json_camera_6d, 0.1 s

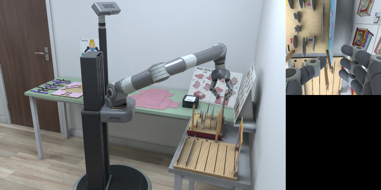R 496 3 1669, 16 94 29, 93 -5 -36, 29, tips 0 -27 176, 30 25 178, 0 25 178, -30 24 178. Base. Camera 858, 0 -94 -35
{"arm": {"position": [0.496, 0.003, 1.669], "rotation": [0.325, -0.326, 0.888, 0.932, -0.047, -0.358], "gripper": 0.029, "thumb": [0.000, -0.027, 0.176], "index": [0.030, 0.025, 0.178], "middle": [0.000, 0.025, 0.178], "ring": [-0.030, 0.024, 0.178]}, "base": [0.000, 0.000, 0.000]}

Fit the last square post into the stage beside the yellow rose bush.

{"arm": {"position": [0.477, 0.024, 1.625], "rotation": [0.327, -0.327, 0.887, 0.932, -0.042, -0.359], "gripper": 0.029, "thumb": [0.000, -0.027, 0.176], "index": [0.030, 0.025, 0.178], "middle": [0.000, 0.026, 0.178], "ring": [-0.030, 0.025, 0.178]}, "base": [0.000, 0.000, 0.000]}
